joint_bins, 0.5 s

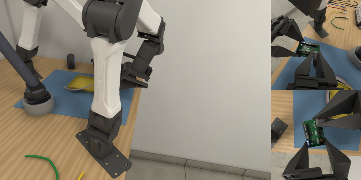R joints 17 2 115 73 72 55, 235 -156 91, -24 25 -94, 63 77 4, 54. L joints 49 21 109 30 36 107, 204 -108 111, -47 -69 -55, -78 62 -11, 16. Camera -154 -595 450, 63 56 -54, 70 -70 10

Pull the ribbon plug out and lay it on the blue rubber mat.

128 128 128 123 137 128 168 128 137 102 162 111 129 38
